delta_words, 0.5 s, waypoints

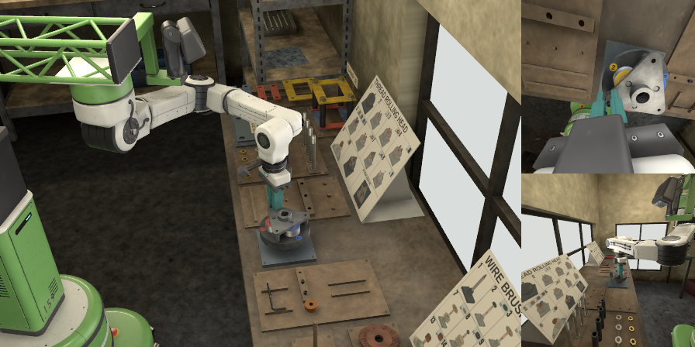R -12 1042 1315, -1 100 1, 48 1 -88, 13. Base. Camera 1962, -3 58 81, 100 5 0

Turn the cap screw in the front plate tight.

R left 20 up 1 near 15 tipaway 0 B500500500
